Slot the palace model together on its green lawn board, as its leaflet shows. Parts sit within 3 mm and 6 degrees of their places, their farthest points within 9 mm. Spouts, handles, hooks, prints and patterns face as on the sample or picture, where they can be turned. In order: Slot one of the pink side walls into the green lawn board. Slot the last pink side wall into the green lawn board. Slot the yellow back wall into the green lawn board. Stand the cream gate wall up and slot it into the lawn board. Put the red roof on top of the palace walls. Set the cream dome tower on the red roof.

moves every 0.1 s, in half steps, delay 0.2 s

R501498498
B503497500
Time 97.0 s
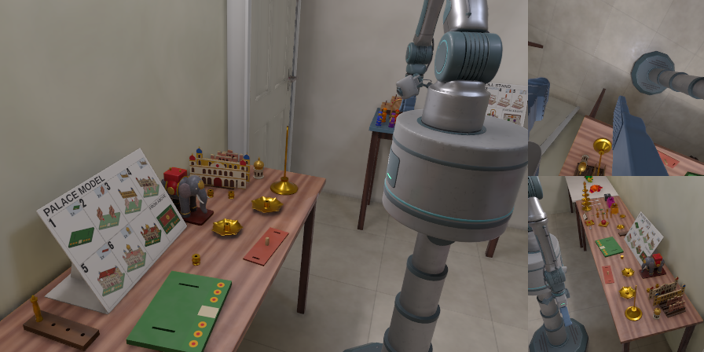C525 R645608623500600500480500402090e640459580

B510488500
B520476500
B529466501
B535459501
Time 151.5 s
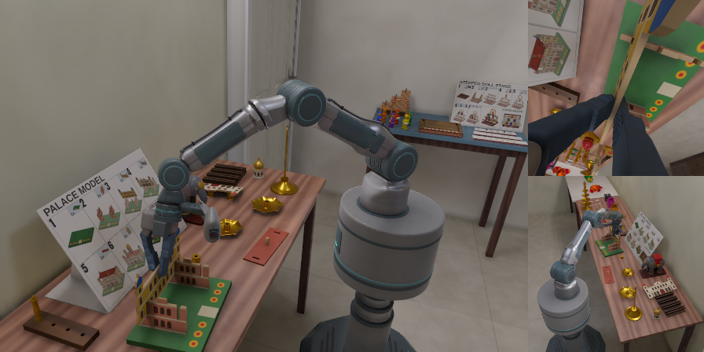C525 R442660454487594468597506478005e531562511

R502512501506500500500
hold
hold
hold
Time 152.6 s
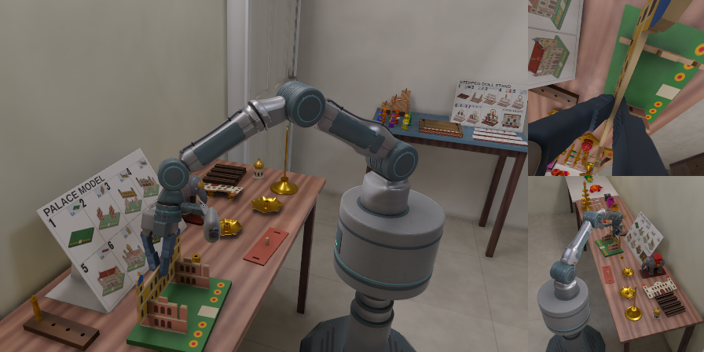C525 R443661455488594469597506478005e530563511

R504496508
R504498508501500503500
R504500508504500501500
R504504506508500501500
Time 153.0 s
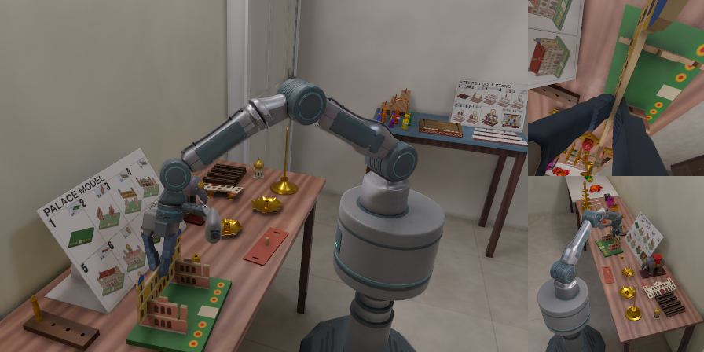C525 R443661455486594468597507478005e531561511

R503508503511500500500
R502510501511500500500
R501512498
hold
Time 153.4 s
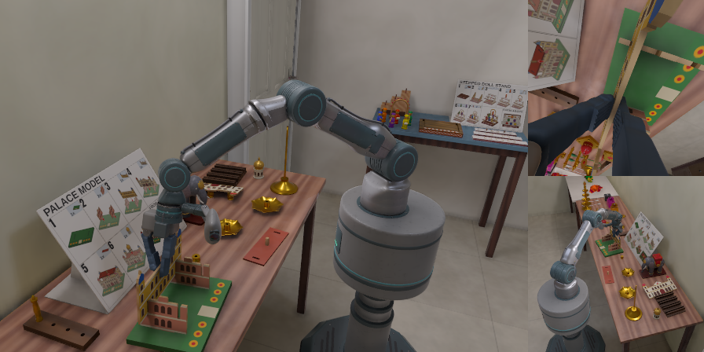C525 R443661456487595472597506478005e531563510

R501510498504500501500
hold
hold
hold
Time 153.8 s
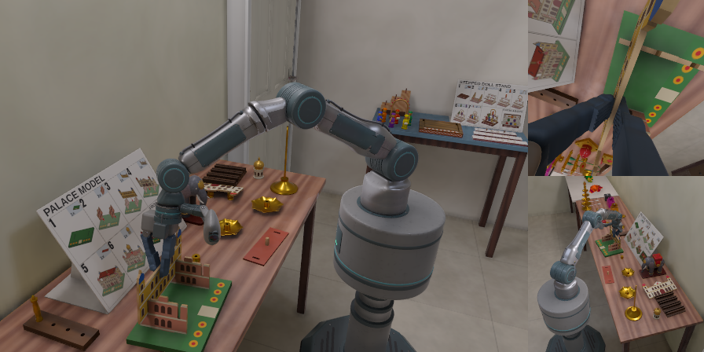C525 R443661456488596473597506478005e530564510

R503504499502500501500
R502498501501500498500
R502492501501500498500
R501488503499502497500
hold
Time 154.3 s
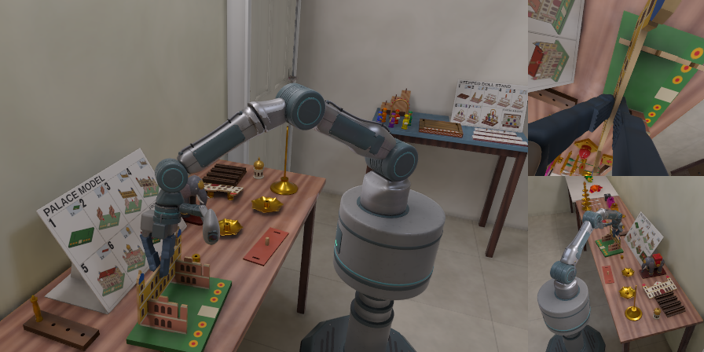C525 R443661456489596474597505478005e530564510

hold
hold
hold
hold
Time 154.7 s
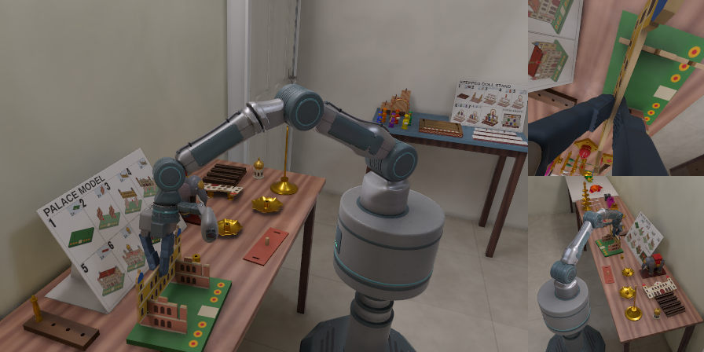C525 R443661456491596473597503478005e530564510

R501492498505500498500
R501490496509500493500
R501494496513500494500
R503498499512500496500
